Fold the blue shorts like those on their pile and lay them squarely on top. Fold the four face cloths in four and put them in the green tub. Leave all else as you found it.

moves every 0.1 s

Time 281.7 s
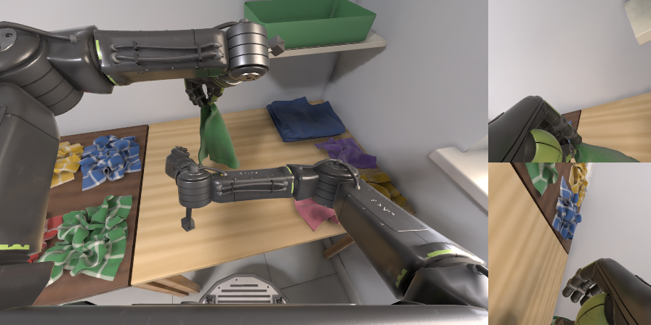C552 R457614336520565574403501525028t515525625i521568625m504569625r487569622l472571609e546586305 L474568357482597519566526430000t511456623i523449626m503450625r487453622l473451609e427528308 E500552

hold
hold
hold
R501499499501500500500
R502499499
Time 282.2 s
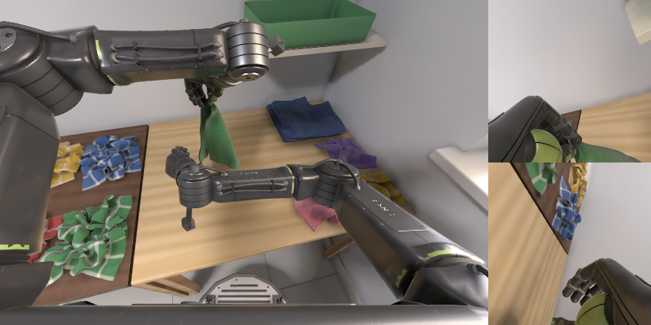C552 R457613337520564574403500525028t515525625i521568625m504569625r487569622l472571609e546586305 L474568357482597519566526430000t511456623i523449626m503450625r487453622l473451609e427528308 E500552

hold
hold
hold
R502499501
R505500503
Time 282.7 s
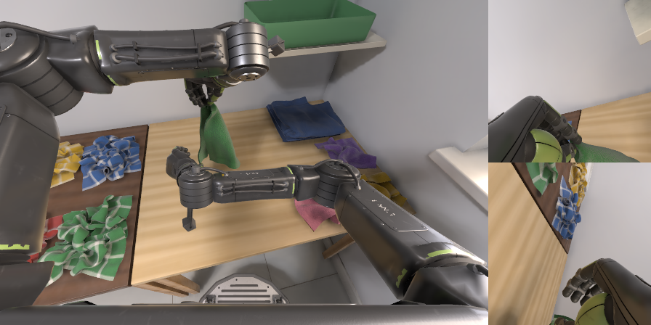C552 R458614337520564574403500525028t515525625i521568625m504569625r487569622l472571609e547586305 L474568357482597519566526430000t511456623i523449626m503450625r487453622l473451609e427528308 E500552

R506500505
R506501507
R504502508
R502502508
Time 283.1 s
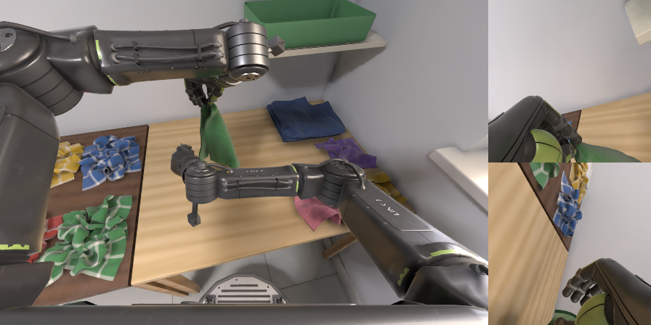C552 R459615340520564574403500525028t515525625i521568625m504569625r487569622l472571609e549586305 L474568357482597519566526430000t511456623i523449626m503450625r487453622l473451609e427528308 E500552

R500502509
R500502510
R499501508
R500501506
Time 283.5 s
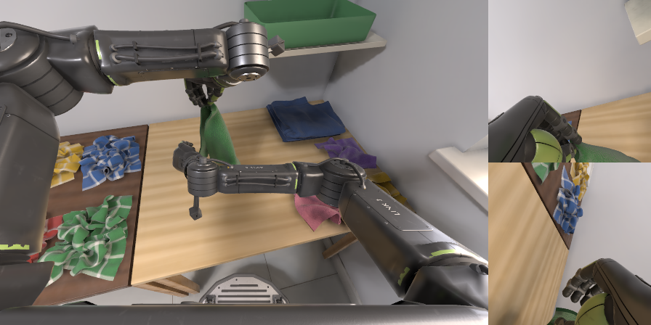C552 R459616344520564574403500525028t515525625i521568625m504569625r487569622l472571609e549586305 L474568357482597519566526430000t511456623i523449626m503450625r487453622l473451609e427528308 E500552

R500500502
hold
hold
Rt500507500i500495500m500495500r500495500l500495500
R501499499
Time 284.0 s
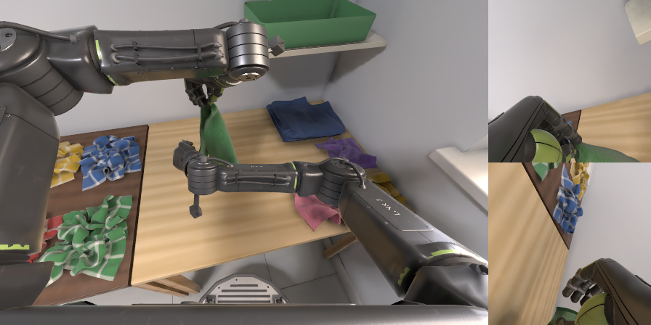C552 R459616345520564574403500525027t515526625i521567625m504568625r487568622l472570609e549586305 L474568357482597519566526430000t511456623i523449626m503450625r487453622l473451609e427528308 E500552

Ri500495500m500495500r500495500l500495500
Rt500506500i500494500m500495500r500495500l500495500
Rt500505500i500495500m500495500r500495500l500495500
Rt500505500i500494500m500495500r500495500l500495500
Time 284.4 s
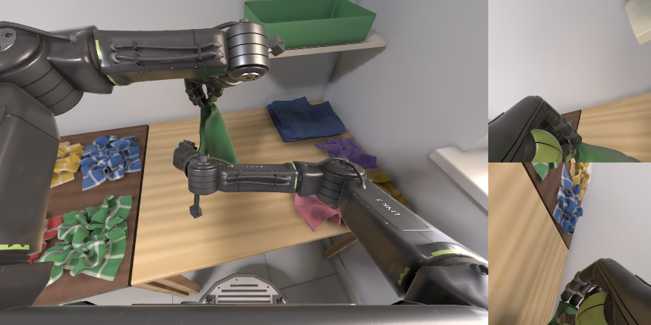C552 R459616345520564574403500525011t515534625i521560626m504561625r487561622l472563609e549586305 L474568357482597519566526430000t511456623i523449626m503450625r487453622l473451609e427528308 E500552

Rt500506500i500494500m500495500r500495500l500495500
Rt500506500i500494500m500495500r500495500l500495500
Rt500506500i500494500m500495500r500495500l500495500
Rt500508499i500493499m500494499r500495500l501495500
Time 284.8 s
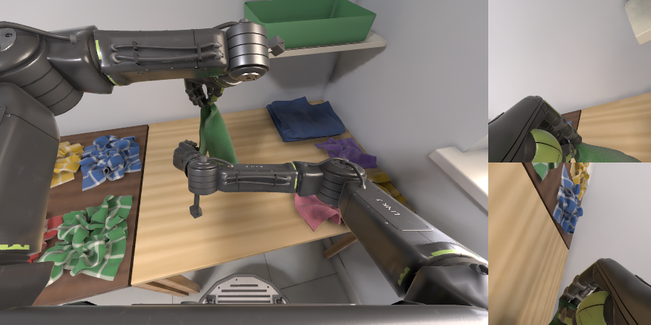C552 R459616345520564574403500525002t515539626i521555626m504556626r487555622l472557609e549586305 L474568357482597519566526430000t511456623i523449626m503450625r487453622l473451609e427528308 E500552

Ri500492498m500494499r500494500l501495500
Rt500504499m500493499r500494500l500495500
Rt500504498i499496499m500493499r500495500l500495500
Rt500507498i499496499m500497499
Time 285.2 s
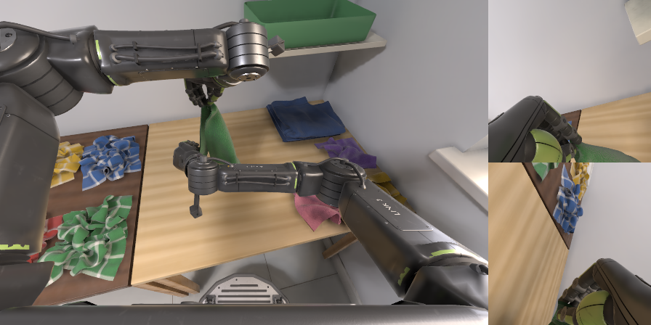C552 R459616345520564574403500525001t515537626i522552626m504552627r487548622l472551609e549586305 L474568357482597519566526430000t511456623i523449626m503450625r487453622l473451609e427528308 E500552

Rt501519494i498490497m501495497
Rt503531488i498485493m501493495
Rt504537483i498481491m501490494
hold
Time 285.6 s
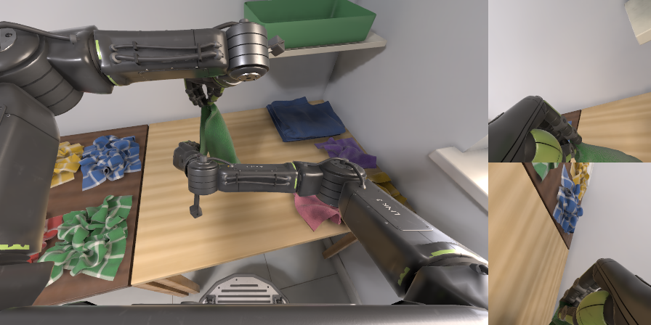C552 R459616345520564574403500525000t515539626i520552626m504554627r487547622l472549609e549586305 L474568357482597519566526430000t511456623i523449626m503450625r487453622l473451609e427528308 E500552

hold
R501499499i499481492
R502499499
R502498499
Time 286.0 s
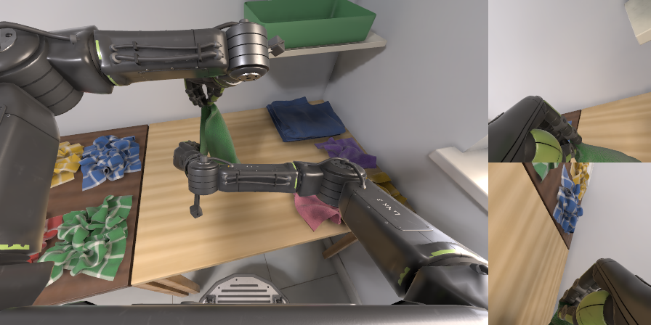C552 R459616345520564574403500525000t515540626i520552626m503553626r487547622l472549609e549586305 L474568357482597519566526430000t511456623i523449626m503450625r487453622l473451609e427528308 E500552

hold
hold
R502499499
hold
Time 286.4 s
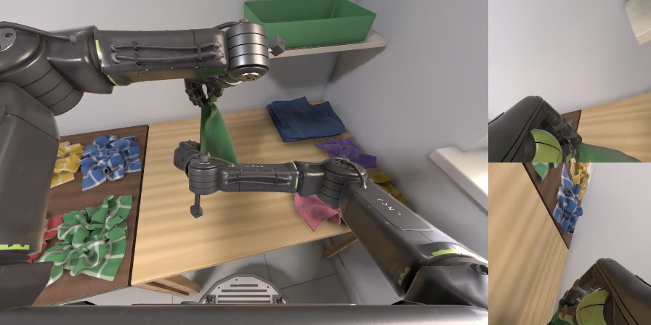C552 R460616345520564574403500525000t515540626i520551626m503553626r487547622l472549609e550586305 L474568357482597519566526430000t511456623i523449626m503450625r487453622l473451609e427528308 E500552

R502499499
hold
R501498499
R502498499
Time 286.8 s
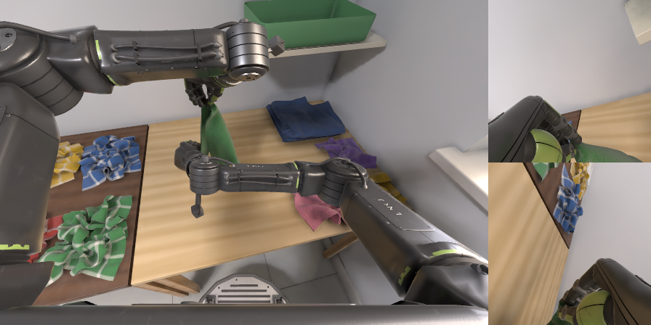C552 R460616345520564574403500525000t515540626i520551626m503553626r487547622l472549609e550586305 L474568357482597519566526430000t511456623i523449626m503450625r487453622l473451609e427528308 E500552

hold
hold
hold
hold
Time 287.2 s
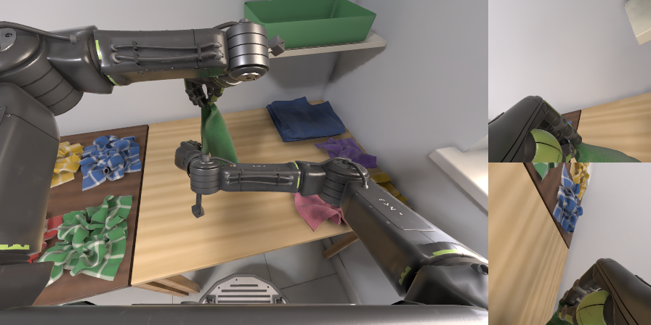C552 R460616345520564574403500525000t515540626i520551626m503553626r487547622l472549609e550586305 L474568357482597519566526430000t511456623i523449626m503450625r487453622l473451609e427528308 E500552

R504497496499498501500 L502499501
R508494493498497501500 L503500503499501499500e502495499
R513491490497496501500 L505500505498502498500e502492498
R515488488496495502500 L506499507498502498500e503494499
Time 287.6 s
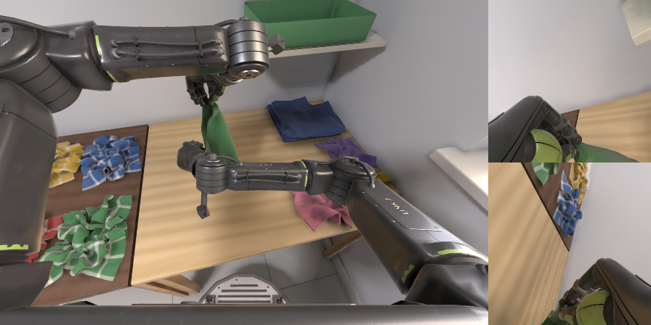C552 R463614343516566573402500521000t515540626i520551626m503553626r487547622l472549609e555585306 L475568358484597518566524429000t511456623i523449626m503450625r487453622l473451609e427526308 E500552

R516487488496495502500 L506501508498502498500e504496500
R516487488496495502500 L505502508498502498500e503495499
R516487488495494502500 L505503508497503498500e504496499
R516487489495494502500 L505502507497503498500e504498500
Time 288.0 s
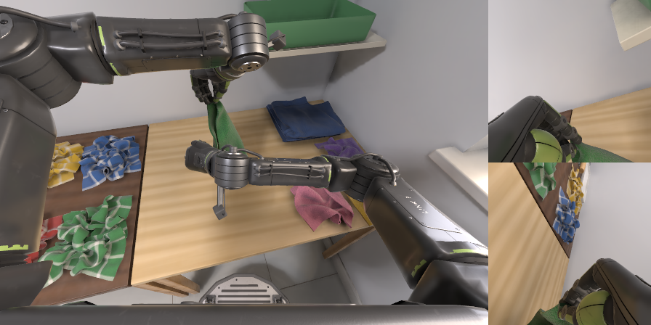C552 R470609338508572569401498513000t515540626i520551626m503553626r487547622l472549609e565582306 L477570362487598514564519425000t511456623i523449626m503450625r487453622l473451609e429524308 E500552

R516487490496495502500 L505503506498502498500e503501501
R516486491496495502500 L505503506498502498500
R516486491495495502500 L505504506498502498500
R515485492494495502500 L505504506498502498500
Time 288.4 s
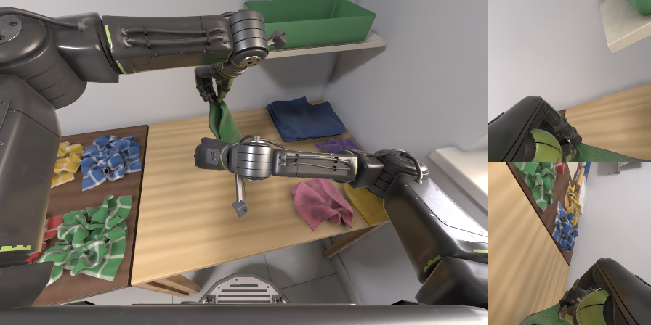C552 R477604334500576565400496505000t515540626i520551626m503553626r487547622l472549609e575578306 L479572366490599511562514423000t511457623i523449626m503450625r487453622l473451609e430525308 E500552

R515485492494495502500 L505505505499502498500
R515484493494495502500 L505506504499502498500
R515485493493496502500 L504508504498502499500
R515484494493496503500 L504509505498502499500
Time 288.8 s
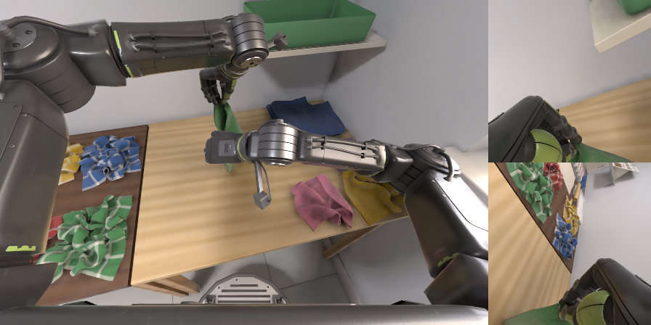C552 R483598331494582557400493499000t515540626i520551626m503553626r487547622l472549609e584573304 L481575368493599508560511421000t511457623i523449626m503450625r487453622l473451609e431527309 E500552

R515484494493496503500e520483495 L504509505499502498500
R515484495493496502500e520482495 L504510504499502498500
R515484495493495502500e518487493 L504511503498502499500
R515483495493495503500 L504512503498502499500
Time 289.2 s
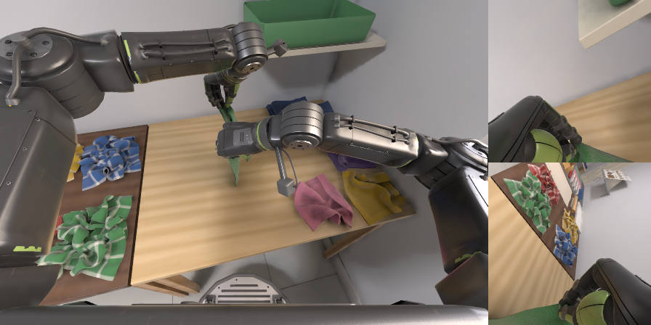C552 R490591329487587547401489493000t515540626i520551626m503553626r487547622l472549609e593566302 L483580370495600506558507419000t511457623i523449626m503451625r487453622l473451609e433531310 E500552

R515482496493496503500 L504512503499502498500
R514483496494496502500 L504513503499502498500
R511486497495497501500 L502510502499502499500
R508489498496498501500 L501507501499501499500
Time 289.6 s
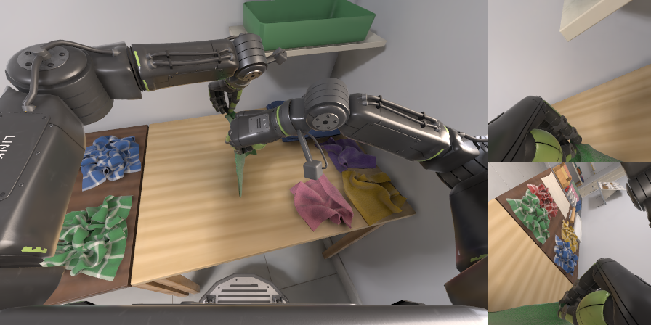C552 R496585327482591538402485488000t515540626i520551626m503553626r487548622l472549609e599563299 L485586372498600504555504417000t511457623i523449626m503451625r487453622l473451609e433534311 E500552

R503493498 L500503500
L499500499500500500500
R499499498499500500500 L499499499
hold
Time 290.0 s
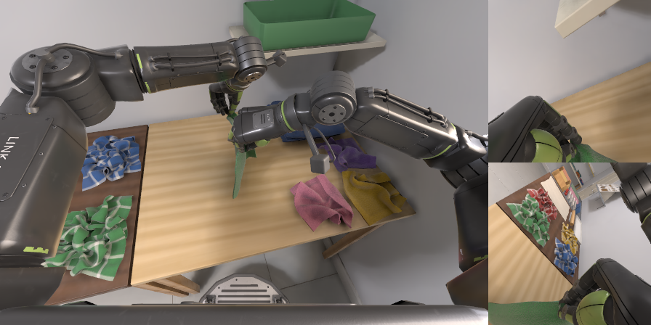C552 R497583327481591536402484488000t515540626i520551626m503553626r487548622l472549609e600562298 L485587372498600503555504417000t511457623i523449626m503451625r487453622l473451609e434535311 E500552

hold
hold
hold
hold
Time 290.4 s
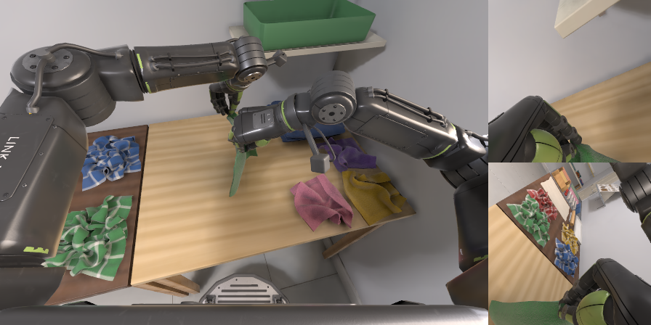C552 R497583327481592535402484488000t515540626i520551626m503553626r487548622l472549609e600562298 L485587372498600503555504417000t511457623i523449626m503451625r487453622l473451609e434535311 E500552

hold
hold
hold
hold
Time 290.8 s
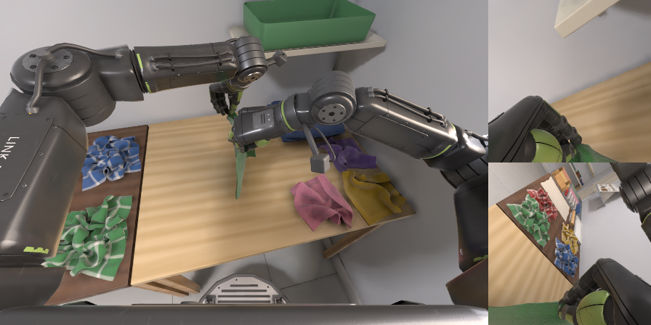C552 R497584327481592535402484488000t515540626i520551626m503553626r487548622l472549609e600562298 L485587372498600503555504417000t511457623i523449626m503451625r487453622l473451609e434535311 E500552

hold
hold
hold
hold
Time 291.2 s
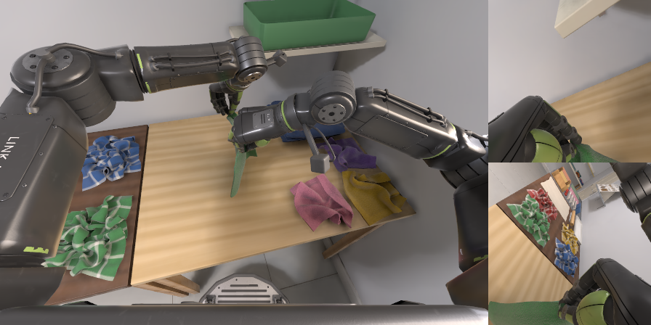C552 R497584327481592535402484488000t515540626i520551626m503553626r487548622l472549609e600562298 L485587372498600503555504417000t511457623i523449626m503451625r487453622l473451609e434535311 E500552

hold
hold
hold
hold
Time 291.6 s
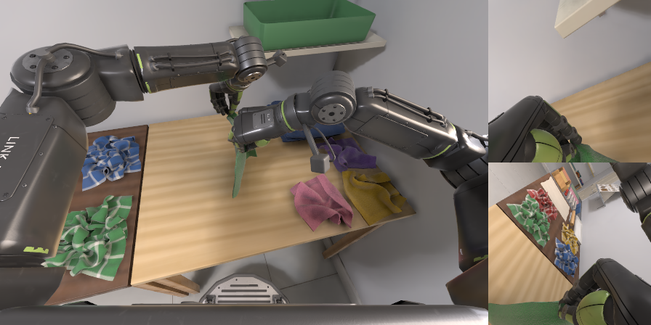C552 R497584327481592535402484488000t515540626i520551626m503553626r487548622l472549609e600562298 L485587372498600503555504417000t511457623i523449626m503451625r487453622l473451609e434535311 E500552

hold
hold
R495501497 L494501499
R490503496 L489503498500499500500
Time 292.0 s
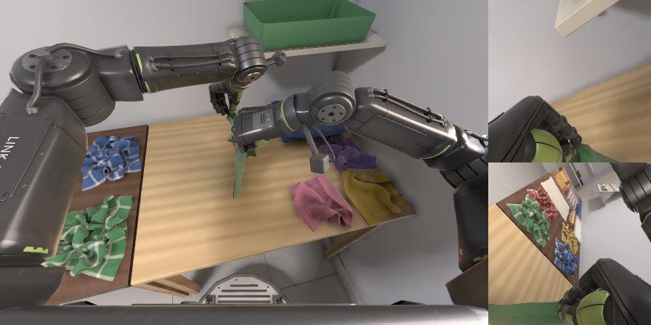C552 R496584327481591535402484488000t515540626i520551626m503553626r487548622l472549609e599562299 L485587372498600503555504417000t511457623i523449626m503451625r487453622l473451609e433535311 E500552

R484506495 L483506496500497500500
R479508495 L479509495500496500500
R477509494 L478510495500496500500
R478509493 L478510496500497500500
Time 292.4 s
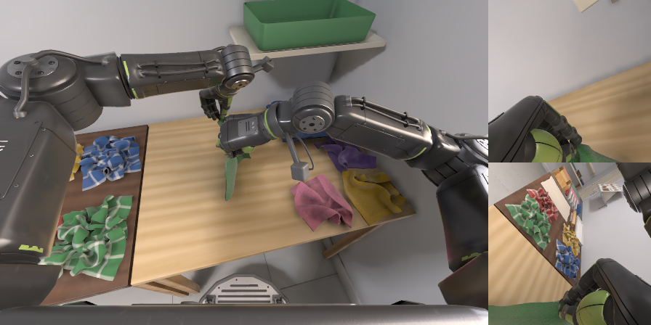C552 R488588325481592535402484488000t515540626i520551626m503553626r487548622l472549609e593565302 L477591370498600503559504419000t511456623i523449626m503451625r487453622l473451609e427537310 E500552

R479510493 L479510496500497500500
R480511494 L480511495500496500500
R480511494 L480511495500496500500
R480512494 L480512496500496499500
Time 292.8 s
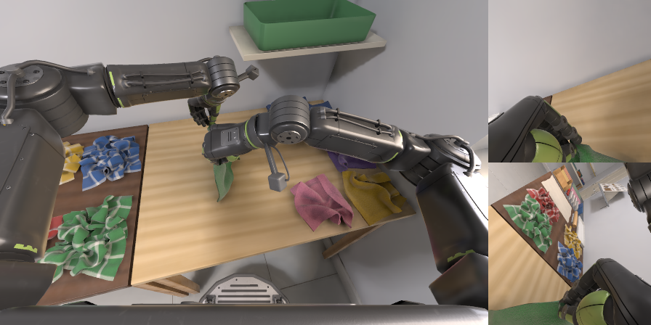C552 R480592323481592535402484488000t515540626i520551626m503553626r487548622l472549609e586568305 L468596369498600502563503423000t511456623i523449626m503451625r487453622l473451609e420540309 E500552

R481513494 L481512496500496499500
R481513494 L481513496500496500500
R481513494 L482513495499497500500
R482513494 L482513496499497500500
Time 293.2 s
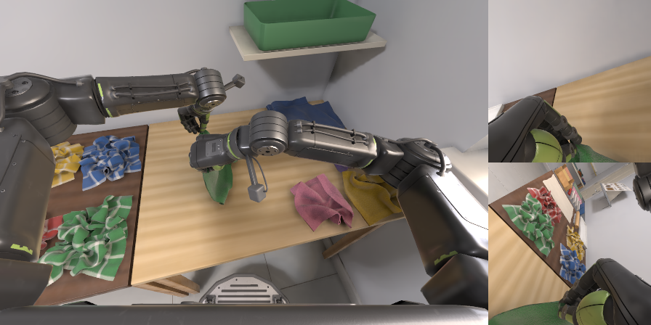C552 R472599321481592535402484488000t515540626i520551626m503553626r487548622l472549609e578572307 L460602367499600502568502426000t511456623i523449626m503451625r487453622l473451609e414543307 E500552

R482513494 L482513496500496500500
R482514494 L482514495500496499500
R482514494 L482514496500496499500e489506495
R482514494e484508501 L482513496499496500500e491504496
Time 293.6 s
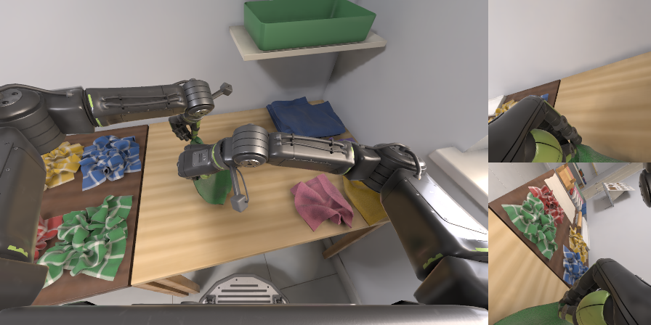C552 R464604320481591536402484488000t515540626i520551626m503553626r487548622l472549609e571577308 L452608365500600501572501431000t511456623i523449626m503451625r487453622l473451609e409546305 E500552

R482514494 L483513495499496500500e491506496
R482513495 L483513496500497500500e490506496
R483515494 L482515495500497500500
R483513494 L483512495500496500500
